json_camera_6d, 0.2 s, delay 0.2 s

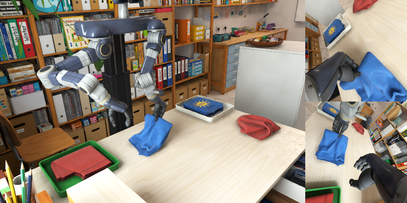R -146 99 1073, 5 92 38, 97 -13 20, 41, tips 15 19 125, 21 75 126, 4 74 125, -13 75 122, -28 77 109. L 29 95 1297, -16 96 22, -77 2 -63, 0, tips 15 -39 125, 21 -53 126, 2 -48 126, -12 -47 122, -28 -49 109. Base. Camera 717, -5 -92 -38
{"right": {"position": [-0.146, 0.099, 1.073], "rotation": [-0.233, -0.361, 0.903, 0.971, -0.130, 0.199], "gripper": 0.041, "thumb": [0.015, 0.019, 0.125], "index": [0.021, 0.075, 0.126], "middle": [0.004, 0.074, 0.125], "ring": [-0.013, 0.075, 0.122], "little": [-0.028, 0.077, 0.109]}, "left": {"position": [0.029, 0.095, 1.297], "rotation": [0.615, 0.271, -0.741, -0.773, 0.017, -0.635], "gripper": 0.000, "thumb": [0.015, -0.039, 0.125], "index": [0.021, -0.053, 0.126], "middle": [0.002, -0.048, 0.126], "ring": [-0.012, -0.047, 0.122], "little": [-0.028, -0.049, 0.109]}, "base": [0.000, 0.000, 0.000]}

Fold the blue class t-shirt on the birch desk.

{"right": {"position": [-0.146, 0.100, 1.073], "rotation": [-0.233, -0.361, 0.903, 0.971, -0.130, 0.198], "gripper": 0.041, "thumb": [0.015, 0.018, 0.124], "index": [0.021, 0.075, 0.126], "middle": [0.004, 0.075, 0.125], "ring": [-0.012, 0.075, 0.122], "little": [-0.028, 0.077, 0.109]}, "left": {"position": [0.028, 0.090, 1.294], "rotation": [0.607, 0.276, -0.746, -0.778, 0.014, -0.628], "gripper": 0.000, "thumb": [0.019, -0.075, 0.107], "index": [0.019, -0.033, 0.117], "middle": [0.005, -0.038, 0.120], "ring": [-0.012, -0.047, 0.122], "little": [-0.028, -0.050, 0.109]}, "base": [0.000, 0.000, 0.000]}
